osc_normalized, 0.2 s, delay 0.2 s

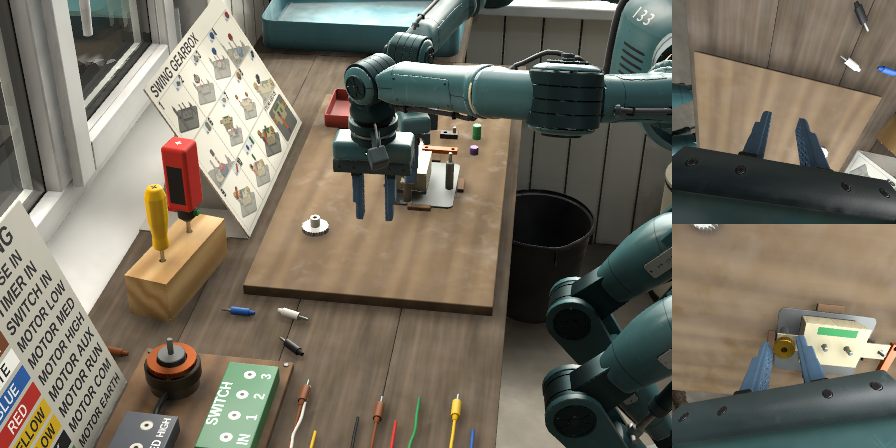R 470 71 82, 0 1 -100, 32 -95 -1, 31. L 491 305 143, -1 0 -100, 100 0 -1, 32. Base. Camera 288 1635 973, 16 -83 -54, -98 -18 -2

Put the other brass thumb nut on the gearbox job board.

[0.003, -0.001, -0.001, 0.000, 0.001, -0.672, 0.43, 0.000, 0.000, 0.000, 0.000, 0.000, 0.000, 0.42, 0.000, 0.000, 0.000]
